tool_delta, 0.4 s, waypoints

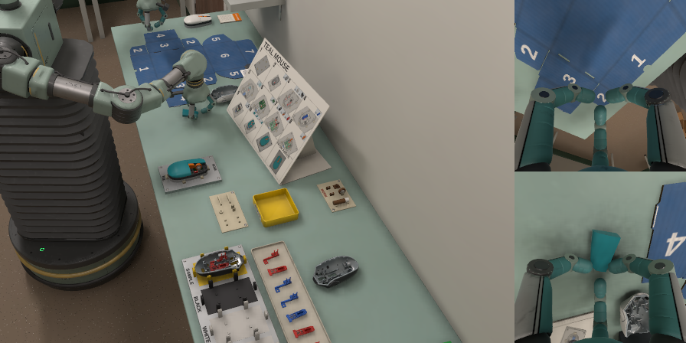R -199 1170 1495, -1 99 14, 28 -13 95, 24, tips 0 -21 133, 18 11 133, -17 10 133. L -402 1041 1873, 0 100 0, -7 0 -100, 18, tips 0 17 133, 15 -8 132, -15 -8 133. Base. Camera 1175, 1 70 72, 100 -1 0

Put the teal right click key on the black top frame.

R501500492501499501483t500501498i497497498m504498498 L500500500500500501501i500500500m500500500 B500499500
